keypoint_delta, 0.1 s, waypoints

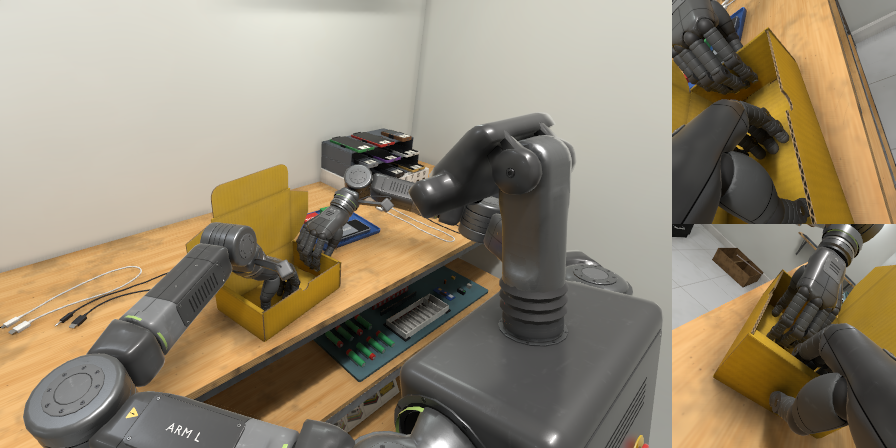R -24 530 789, -20 95 -24, -60 -31 -74, 4, tips 15 41 122, 20 60 124, 4 60 125, -13 61 121, -27 65 109. L -103 547 661, 0 100 -1, -51 -1 -86, 58, tips 15 -11 125, 21 -86 125, 4 -81 125, -13 -83 121, -27 -85 109. Base. Camera 1384, 1 47 88, 100 -3 0

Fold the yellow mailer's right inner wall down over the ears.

R479498475538506548541519554t505537478i500481491m501487494r501495498l501497500 L500514500493496487497503494t500503500i500510501m500497501r500500500l500499500 B500500500
